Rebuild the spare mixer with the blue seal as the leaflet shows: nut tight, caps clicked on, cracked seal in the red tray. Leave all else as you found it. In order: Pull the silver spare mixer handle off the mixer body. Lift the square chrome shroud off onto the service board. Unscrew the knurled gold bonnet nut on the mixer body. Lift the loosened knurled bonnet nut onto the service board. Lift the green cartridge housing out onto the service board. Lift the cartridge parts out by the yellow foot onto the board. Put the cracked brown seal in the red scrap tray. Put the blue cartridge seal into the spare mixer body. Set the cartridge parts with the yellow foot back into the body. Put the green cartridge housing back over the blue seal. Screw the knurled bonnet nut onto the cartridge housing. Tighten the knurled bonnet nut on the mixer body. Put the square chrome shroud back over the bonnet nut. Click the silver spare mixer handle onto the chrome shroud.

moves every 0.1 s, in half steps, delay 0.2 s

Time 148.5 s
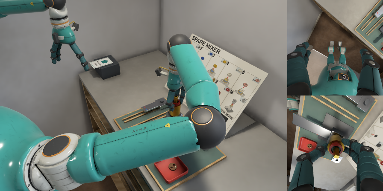C538 R524638412500600501560499580032t500476645i512524646m488525646e529591337 L426608440500600500590500455126t500575645i512426647m488426647e353563449

R500502500498618499500
R500502500500618500500
R500502500500618500500
R500500500499618502500
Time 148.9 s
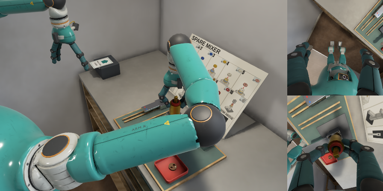C538 R524638412501600500600499503032t500476645i512524646m488525646e528590338 L426608440500600500590500455126t500575645i512426647m488426647e353563449

R501500498499614502500
R499502497500602500500e498492499
R499502497500586500500t500526489i500479492m500477492
R499502497500556500500t500509497i500492498m500492498
